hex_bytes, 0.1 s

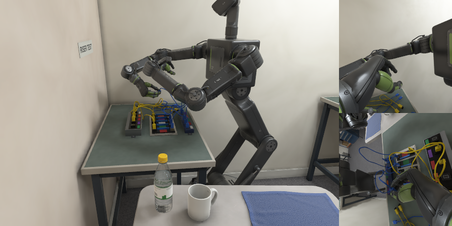R -72 367 1348, 90 31 31, 4 64 -77, 4, tips 15 37 124, 24 56 125, 6 55 125, -10 43 56, -22 42 51. L 19 236 1340, 59 59 55, 9 63 -77, 16, tips 15 -25 125, 15 -69 125, 7 -43 74, -10 -40 66, -21 -39 59. Base. Camera 553, 0 35 94, 100 1 0

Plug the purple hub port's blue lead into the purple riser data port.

800800800800800800FFF8008008008008008008008008008008008008008008007B181E7688D18186DBD57800800800800800800800800800800800800800800800800800800
